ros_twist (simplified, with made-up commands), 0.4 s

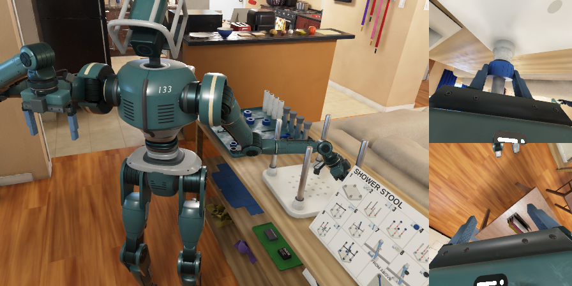R 377 -178 478, 0 0 -100, 0 100 0, 110. L -131 789 95, 15 69 -71, -98 21 0, 50. Base. Camera 1116 373 909, -87 -12 -48, -16 99 4

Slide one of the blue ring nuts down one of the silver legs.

right_twist: {linear: {x: 0.000, y: 0.000, z: 0.000}, angular: {x: 0.00, y: 0.00, z: 0.00}}
right_gripper: {position: 0.110}
left_twist: {linear: {x: -0.001, y: 0.000, z: -0.029}, angular: {x: 0.00, y: 0.00, z: 0.00}}
left_gripper: {position: 0.065}
cmd_vel: {linear: {x: 0.000, y: 0.000}, angular: {z: 0.000}}
